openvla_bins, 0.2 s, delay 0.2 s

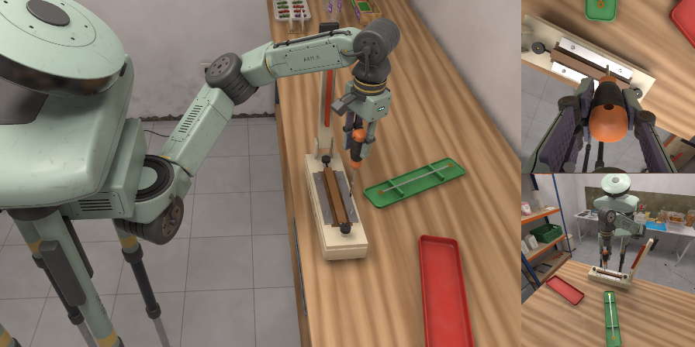R 218 -63 1007, 1 74 68, 51 58 -64, 31. Base. Camera 889, -1 -73 -68

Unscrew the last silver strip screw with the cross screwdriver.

127 123 134 129 188 184 46 128 128 128
